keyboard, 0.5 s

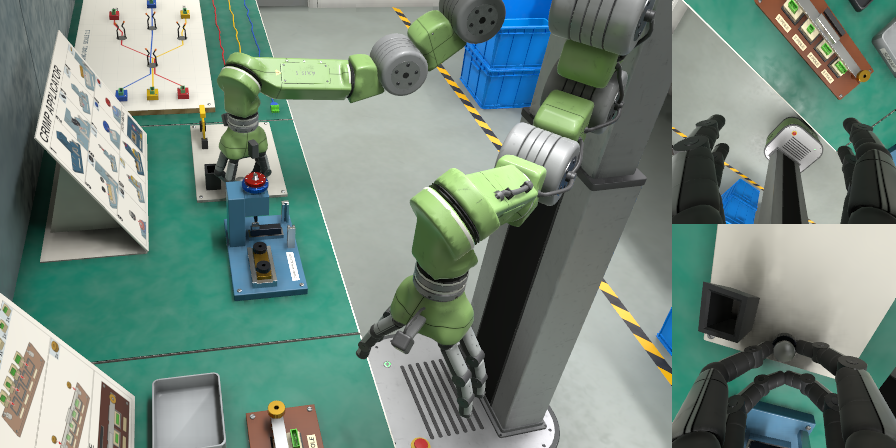R -133 856 1174, 0 100 -1, 85 0 53, 20, tips 19 -17 145, 18 19 145, -18 5 141, -18 -5 141. L 155 684 568, 0 100 0, -82 0 57, 126, tips 18 74 147, 18 -74 147, -18 -74 147, -18 74 147. Base. Camera 1681, 4 62 78, 100 -7 0

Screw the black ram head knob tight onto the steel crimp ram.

R> d14 r72 s36 q29 x15
